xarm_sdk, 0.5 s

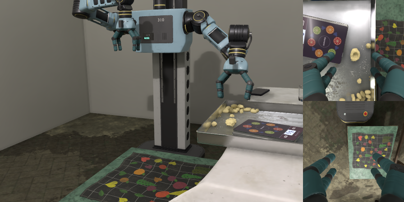R 399 -21 540, 0 0 -100, 0 100 0, 77, tips 19 -46 131, 19 48 131, -19 48 131, -19 -48 131. L 557 496 383, 27 0 -96, -3 -100 -1, 76, tips 19 45 131, 19 -47 131, -19 -47 131, -19 47 131. Camera 1650 680 619, -88 -41 -23, -42 91 -3
right.set_servo_cartesian([399.1, -21.5, 540.3, -180.0, 0.1, -180.0])
right.set_gripper_position(588)
right.move_thumb(18.6, -45.6, 131.2)
right.move_index(18.6, 47.9, 131.3)
right.move_middle(-18.6, 47.9, 131.3)
right.move_ring(-18.6, -47.9, 131.3)
left.set_servo_cartesian([557.3, 495.7, 383.3, -179.5, -15.9, -1.6])
left.set_gripper_position(581)
left.move_thumb(18.6, 45.4, 131.1)
left.move_index(18.6, -47.2, 131.2)
left.move_middle(-18.6, -47.2, 131.2)
left.move_ring(-18.6, 47.1, 131.2)

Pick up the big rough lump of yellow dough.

right.set_servo_cartesian([363.6, -89.0, 429.6, -179.9, 0.0, -180.0])
right.set_gripper_position(392)
right.move_thumb(18.6, -32.5, 131.2)
right.move_index(18.6, 33.6, 131.4)
right.move_middle(-18.6, 33.6, 131.4)
right.move_ring(-18.6, -33.6, 131.4)
left.set_servo_cartesian([562.7, 489.4, 332.0, -178.3, -4.8, -6.1])
left.set_gripper_position(365)
left.move_thumb(18.6, 31.0, 131.2)
left.move_index(18.6, -33.0, 131.3)
left.move_middle(-18.6, -33.0, 131.3)
left.move_ring(-18.6, 32.9, 131.3)
